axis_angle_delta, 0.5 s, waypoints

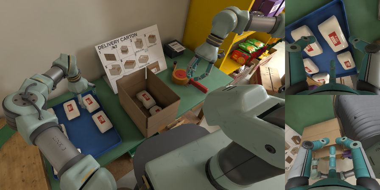R 390 -222 258, -9 42 -91, -82 49 30, 20, tips 0 -18 146, 16 9 147, -15 9 147. L 616 269 87, 0 0 -100, 30 -96 0, 96, tips 0 56 147, 49 -28 146, -49 -28 146. Base. Camera 24 168 733, 58 -23 -78, -39 -92 -2

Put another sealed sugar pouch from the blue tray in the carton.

right position: 0.0 0.0 0.0; rotation: 0.58 0.55 -0.60 0.5; gripper: 1.9; thumb: 0.0 0.0 0.0; index: 0.0 0.0 0.0; middle: 0.0 0.0 0.0
left position: 0.4 0.3 -4.5; rotation: -0.09 0.99 0.14 0.3; gripper: 10.5; thumb: 0.0 0.5 0.0; index: 0.4 -0.2 0.0; middle: -0.4 -0.3 0.0
base: -0.1 -0.1 0.0
